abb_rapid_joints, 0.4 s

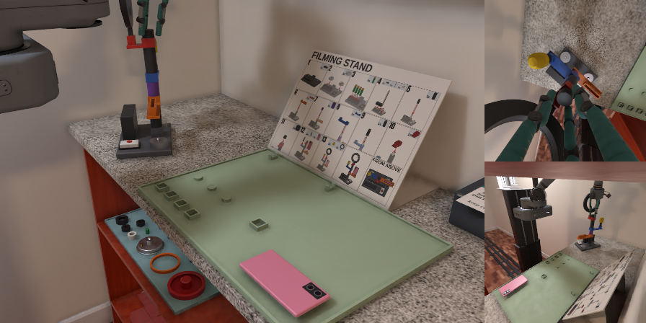R joints 6 -49 35 82 -7 72 140, 486 323 1206, -11 17 -98, 83 -52 -18, 38. Torso joints 979. Camera -2 -810 1386, 52 74 -43, 82 -57 -1
MoveAbsJ [5.8,-49.5,35.3,82.1,-6.8,71.6,140.0], vmax, fine, tool0;
g_MoveTo 38.5;
Set_torso [979.3];

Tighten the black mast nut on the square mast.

MoveAbsJ [-0.4,-42.2,41.6,70.2,-14.7,88.2,99.1], vmax, fine, tool0;
